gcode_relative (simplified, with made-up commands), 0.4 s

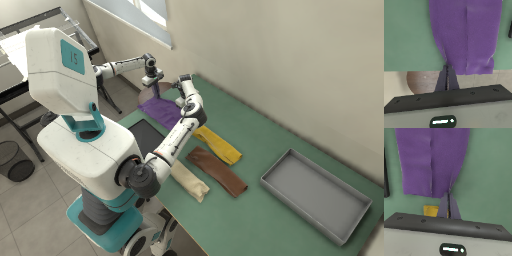R 575 -27 14, 0 0 -100, 98 -20 0, 4. L 621 250 13, 0 0 -100, -100 10 0, 4. Base. Camera -154 -631 1025, 50 41 -76, 56 -82 -7

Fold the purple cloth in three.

T1 G91 G1 X0.5 Y-0.1 Z0.0 A0.0 B0.0 C0.0 S0.2
T2 G91 G1 X-0.4 Y-0.1 Z0.0 A0.1 B-0.1 C0.0 S0.9
